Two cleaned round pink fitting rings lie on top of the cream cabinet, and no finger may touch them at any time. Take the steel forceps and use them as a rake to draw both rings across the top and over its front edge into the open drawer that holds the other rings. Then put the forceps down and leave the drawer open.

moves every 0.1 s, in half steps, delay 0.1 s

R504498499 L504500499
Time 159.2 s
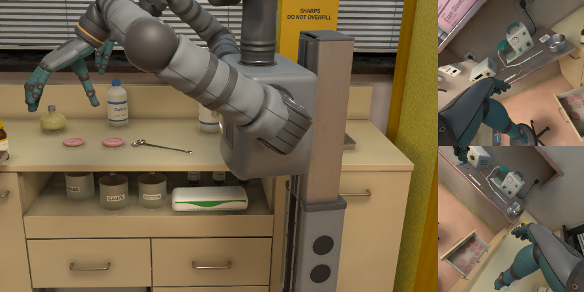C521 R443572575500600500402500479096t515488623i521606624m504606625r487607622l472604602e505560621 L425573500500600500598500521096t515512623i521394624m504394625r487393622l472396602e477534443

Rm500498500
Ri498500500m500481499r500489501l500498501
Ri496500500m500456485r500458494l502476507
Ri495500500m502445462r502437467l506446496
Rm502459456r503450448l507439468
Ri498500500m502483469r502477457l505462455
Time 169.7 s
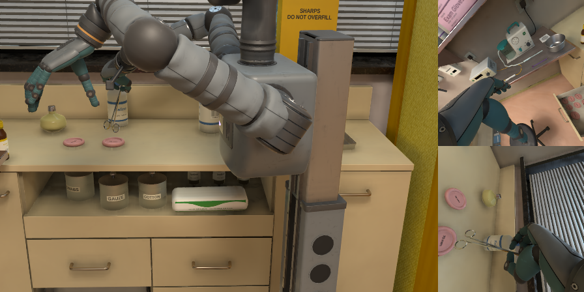C521 R427603640518576563411486543000t518536606i519556608m506545563r490543556l478542551e503546617 L425573500500600500598500521096t515512623i521394624m504394625r487393622l472396602e477534443

R491506505508468486500
R491506503510470488500
R493506503508472488500
R494506502506474487500
R494502502507478491500t501506498i501494496
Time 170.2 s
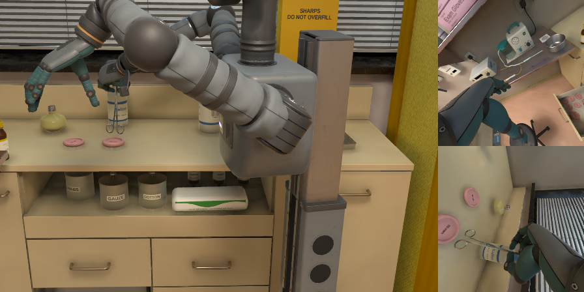C521 R424604642508568572401496514000t518536606i519556608m506545563r490543556l478542551e505543616 L425573500500600500598500521096t515512623i521394624m504394625r487393622l472396602e477534443

R498502501504484494500
R500500500501492497500
hold
hold
hold
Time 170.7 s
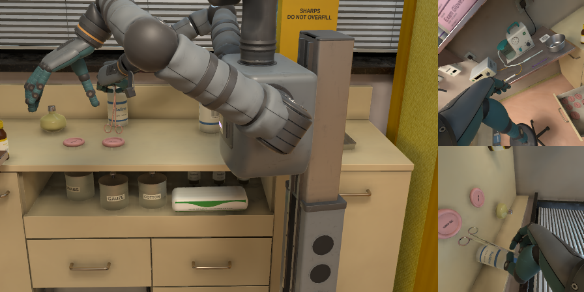C521 R423605643503566575400500504000t518536607i519556607m506545563r490543556l478542551e505542615 L425573500500600500598500521096t515512623i521394624m504394625r487393622l472396602e477534443

hold
R503498497
R505496496
hold
hold
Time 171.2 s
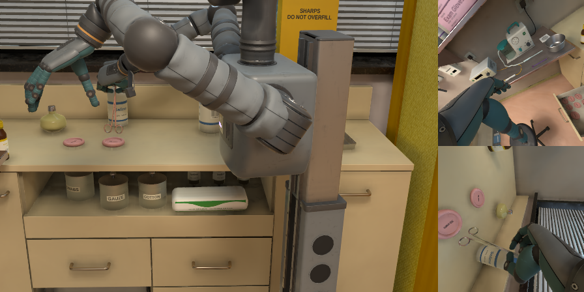C521 R423605643503566575400500504000t518536607i519556607m506545563r490543556l478542551e505542615 L425573500500600500598500521096t515512623i521394624m504394625r487393622l472396602e477534443

R504498499
hold
R503500497
R503504497503504497500
R502508495506508493500
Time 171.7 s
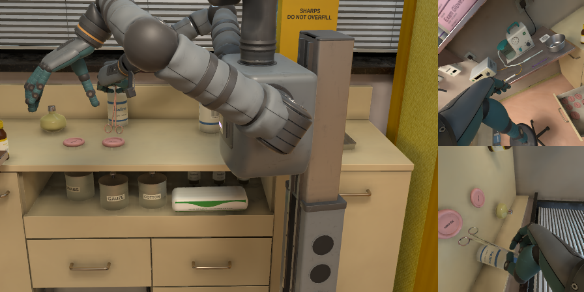C521 R423605643504566575400500505000t518536607i519556607m506545563r490543556l478542551e506542615 L425573500500600500598500521096t515512623i521394624m504394625r487393622l472396602e477534443

R502510493506510493500
R504512494506510493500
R505512492506510493500
R503510486504508494500
R502504470
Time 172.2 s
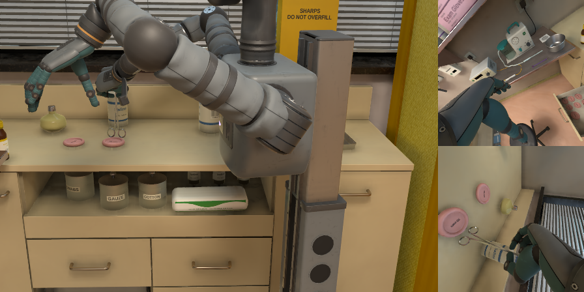C521 R424608641515561578401506514000t518536607i519556607m506545563r490543556l478542551e500546616 L425573500500600500598500521096t515512623i521394624m504394625r487393622l472396602e477534443

R499500451
R495498429e472540506
R493498419e464560507
R497500435e468568506
R500500453t500505497i500498500e475556503
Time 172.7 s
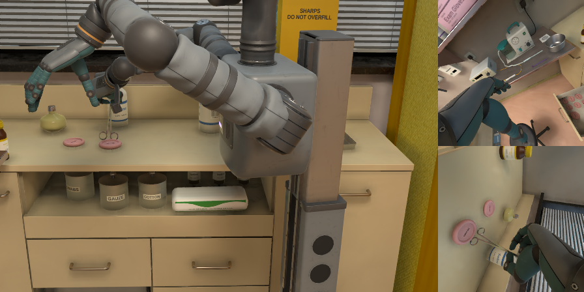C521 R422609625516560578401507515000t518535608i519555606m506545563r490543556l478542551e494556618 L425573500500600500598500521096t515512623i521394624m504394625r487393622l472396602e477534443

R501496463500502500500t500506496e475522496
R502496465t500507496i500498500
R499496458t501508495i501496498
R495496436e443422455
R493498411i501495498
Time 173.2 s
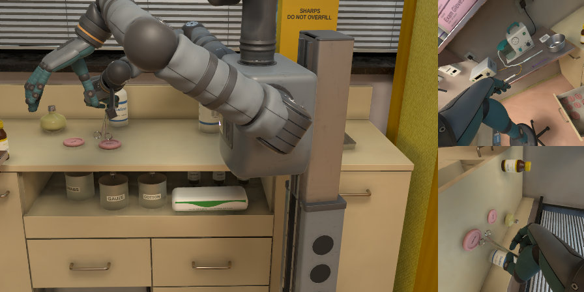C521 R422609613517560578402507516000t518535607i519555607m506545563r490543556l478542551e486557616 L425573500500600500598500521096t515512623i521394624m504394625r487393622l472396602e477534443

R492498398
R493498400
R487486426498496501500
R478472459500494500500
R470466511500490500500
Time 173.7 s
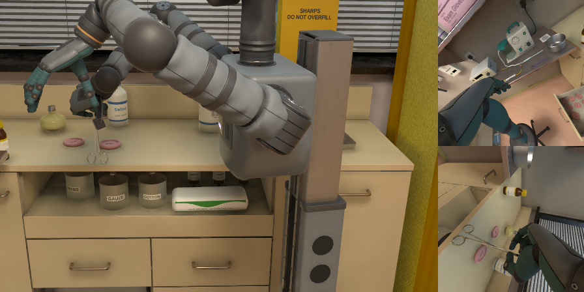C521 R418607589515560578401507514000t518535607i519555608m506545563r490543556l478542551e468542598 L425573500500600500598500521096t515512623i521394624m504394625r487393622l472396602e477534443

R464466558498486501500
R460478583498484501500
R458492588500482500500
R455496587502482499500
R455496587503482501500
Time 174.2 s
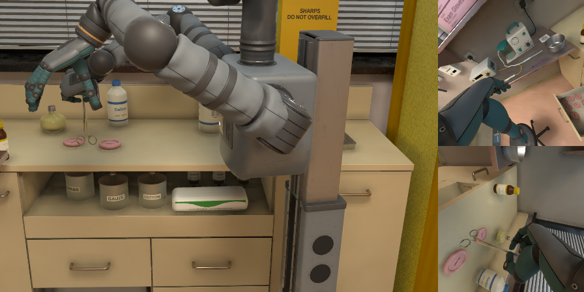C521 R406602608505561579400508500000t519535607i519555608m506545563r490543556l478542551e477545607 L425573500500600500598500521096t515512623i521394624m504394625r487393622l472396602e477534444

R457496586501482502500
R458498588501482502500
R459500586501482502500
R463502578501484502500
R471512560503490501500
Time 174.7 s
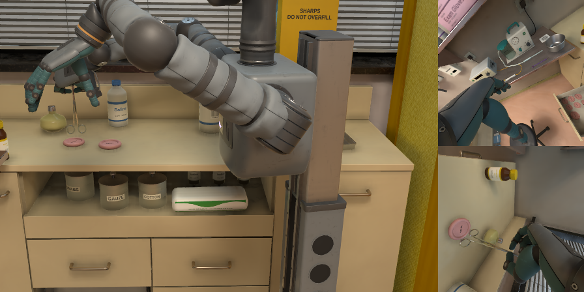C521 R392602632492561579402507484000t519535607i519555608m506545563r490543556l478542551e484554614 L425573500500600500598500521096t515512623i521394624m504394625r487393622l472396602e477534443

R482518539
R494512517500498500500
hold
R504498499
R504498499501500502500
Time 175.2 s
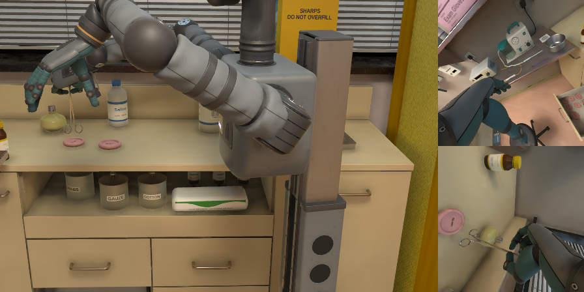C521 R388605639489561579402508481000t519535607i519555608m506545563r490543556l478542551e481555613 L425573500500600500598500521096t515512623i521394624m504394625r487393622l472396602e477534443

hold
Rt499508496
R504498499
R503500503495500498500
R503502509488500496500
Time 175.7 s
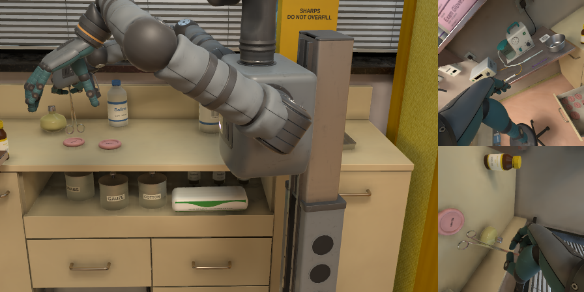C521 R388605639489561578402507481000t518536607i519555608m506545563r490543556l478542551e482555613 L425573500500600500598500521096t515512623i521394624m504394625r487393622l472396602e477534443

R502504512484500497500
R503504514482502496500
R502504512483502495500
R501502508487500499500
hold
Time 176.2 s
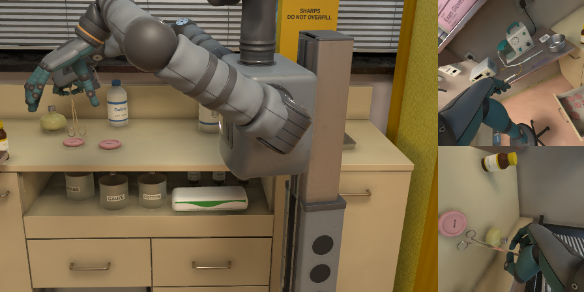C521 R388607643493573568402508481000t518536607i519555608m506545563r490543556l478542551e480554613 L425573500500600500598500521096t515512623i521394624m504394625r487393622l472396602e477534443

R504498500498500501500
R506498498
hold
hold
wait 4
R507498495501504502500
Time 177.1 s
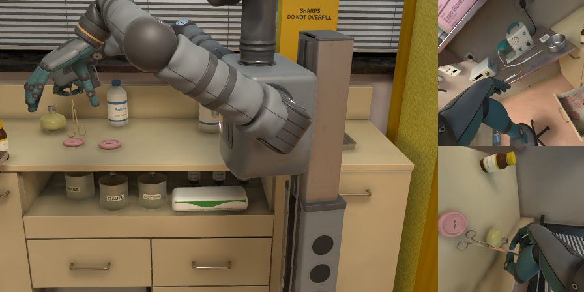C521 R388608643492574567402508480000t518536607i519555608m506545563r490543556l478542551e480555613 L425573500500600500598500521096t515512623i521394624m504394625r487393622l472396602e477534443

R507500495501508504500
R505502496504510505500
R504502494504510505500
R504500494502508506500
R506500493502508506500
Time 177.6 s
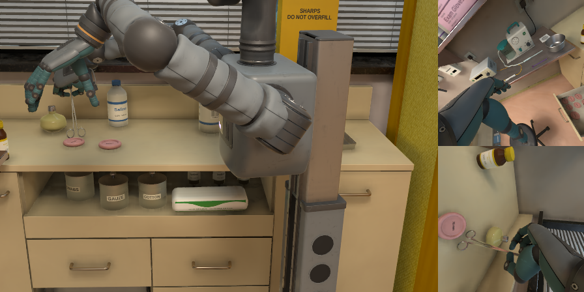C521 R388608643495572569401505487000t518536607i519555608m506545563r490543556l478542551e480555612 L425573500500600500598500521096t515512623i521394624m504394625r487393622l472396602e477534443

R508500482503506503500
R510500471503504501500
R513498459501502502500
R515496449
R518496438
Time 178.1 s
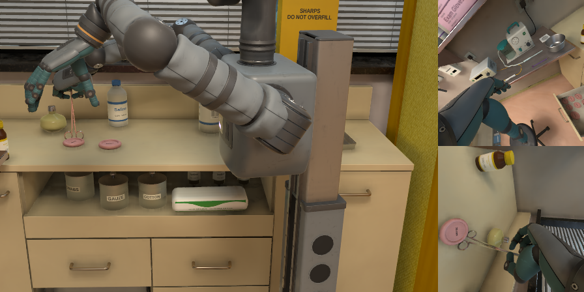C521 R390609637496571570400502492000t518536607i519555608m506545563r490543556l478542551e480554613 L425573500500600500598500521096t515512623i521394624m504394625r487393622l472396602e477534443

R518498427
R522498415
R525498406
R525498401
R526500398
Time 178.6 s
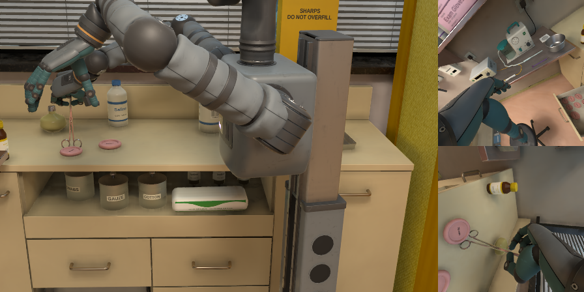C521 R395608616495571570400501492000t518536607i519555608m506545563r490543556l478542551e479551611 L425573500500600500598500521096t515512623i521394624m504394625r487393622l472396602e477534443

R524500399
R525496407
R530478442499504498500
R536460487499508498500
R537462542498512501500
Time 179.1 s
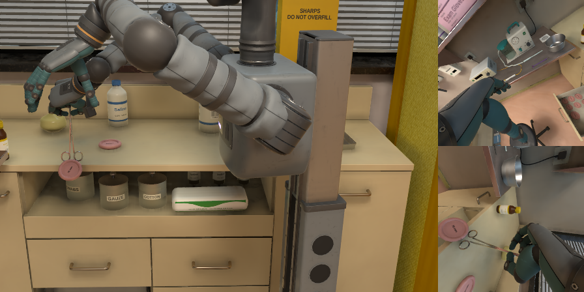C521 R402607592497571571400502493000t517536607i519555608m506545563r490543556l478542551e472543602 L425573500500600500598500521096t515512623i521394624m504394625r487393622l472396602e477534443

R540476583498516501500
R539488599500516500500e560558557
R537494595502516499500e555574550
R530496574502514499500
R524496553502510499500
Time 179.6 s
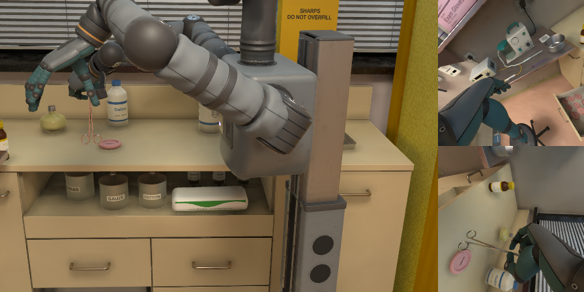C521 R412601612506572569400502507000t517536607i519555608m506545563r490543556l478542551e487555616 L425573500500600500598500521096t515512623i521394624m504394625r487393622l472396602e477534444

R520496544502508499500
R518498542502506499500e508622504 Le497502503
R524500553502508499500
R535504577502514499500
R533508577501512502500t502508495
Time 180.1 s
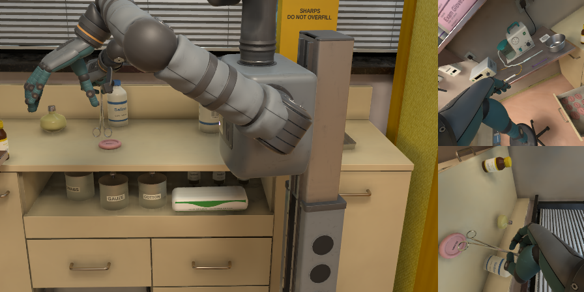C521 R417601626512572569401502515000t517536607i519555608m506545563r490543556l478542551e492583618 L425573500500600500598500521096t515512623i521394624m504394625r487393622l472396602e477534443

R525518557502506499500
R516516530502502499500
R506506511
hold
hold
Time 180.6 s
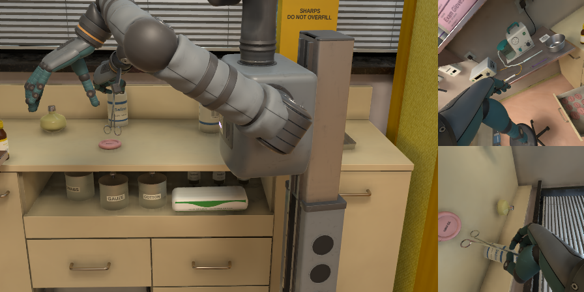C521 R422605640516572568402502521000t518536607i519556608m506545563r490543556l478542551e497595616 L425573500500600500598500521096t515512623i521394624m504394625r487393622l472396602e477534443

hold
hold
hold
R501498497
hold
hold
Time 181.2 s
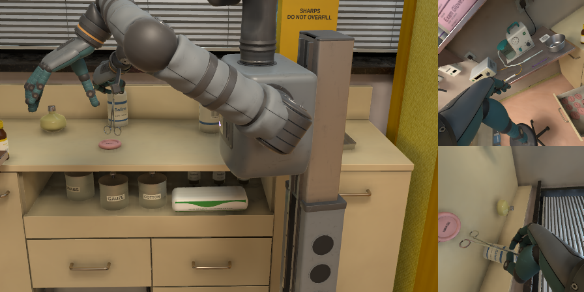C521 R422605639516571568402502521000t519536607i519556608m506545563r490543556l478542551e497594616 L425573500500600500598500521096t515512623i521394624m504394625r487393622l472396602e477534443

hold
Re502486506
Re506474511
Re509468512
Re509466512
Re508468510
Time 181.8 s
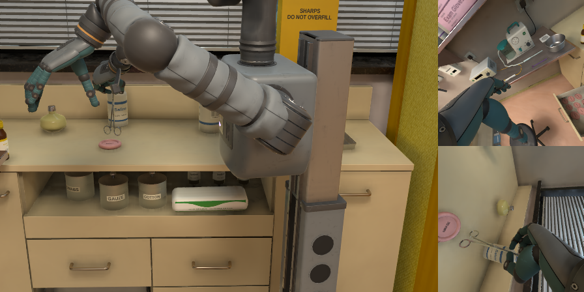C521 R422605639516571568402502521000t519536607i519556608m506545563r490543556l478542551e499588619 L425573500500600500598500521096t515512623i521394624m504394625r487393622l472396602e477534443

Re503468507
Re505472507
Re504478505
Re504476505
hold
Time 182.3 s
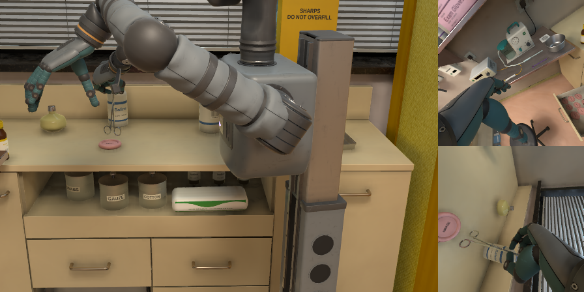C521 R422605639516571568402502521000t519536607i519556608m506545563r490543556l478542551e501583620 L425573500500600500598500521096t515512623i521394624m504394625r487393622l472396602e477534443

Re496486501
hold
hold
R502496499
hold
hold
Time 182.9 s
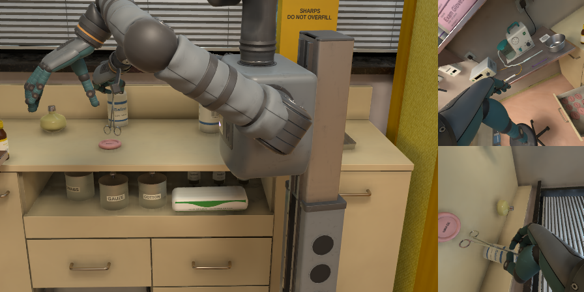C521 R422605639516571568402502521000t519536607i519556608m506545563r490543556l478542551e501580621 L425573500500600500598500521096t515512623i521394624m504394625r487393622l472396602e477534443

R503500497500498500500t500507496
R505504496498492501500
R507506495498488501500
R507506495497488499500
R505506496497488499500
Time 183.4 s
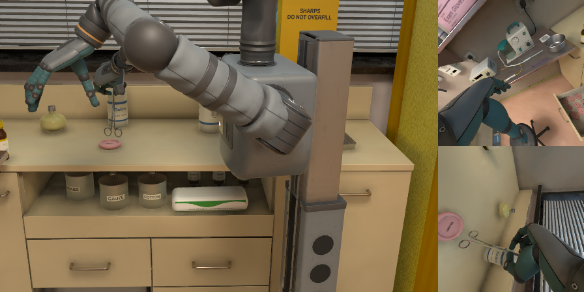C521 R422606639512572568401502514000t518536607i519556608m506545563r490543556l478542551e503582621 L425573500500600500598500521096t515512623i521394624m504394625r487393622l472396602e477534443

R505508496497488499500
R505506490497488499500
R505504483497490499500
R503502473
R499500462498498501500
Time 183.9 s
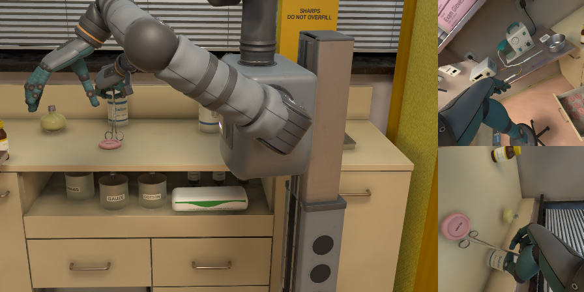C521 R422608636506574567400504504000t518536607i519556608m506545563r490543556l478542551e506585620 L425573500500600500598500521096t515512623i521394624m504394625r487393622l472396602e477534443

R496498450
R497498441t500505498i501496498
R496498431i500497499
R496500420t499499502i499500502m500499511r500497510l501497509
R495500412t499502502i499499502
